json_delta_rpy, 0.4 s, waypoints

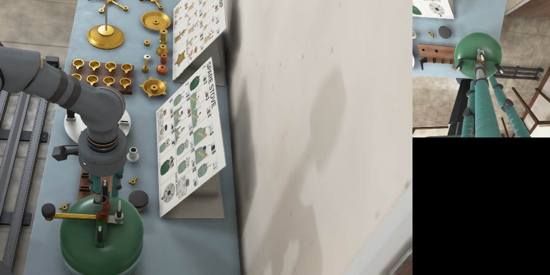R 505 -57 305, 0 0 -100, 75 -66 0, 42. Camera 568 -783 1391, 13 64 -76, 99 -3 15

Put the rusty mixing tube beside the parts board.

{"arm": {"position": {"x": -0.2, "y": 0.2, "z": -29.8}, "grip": 0.28}}
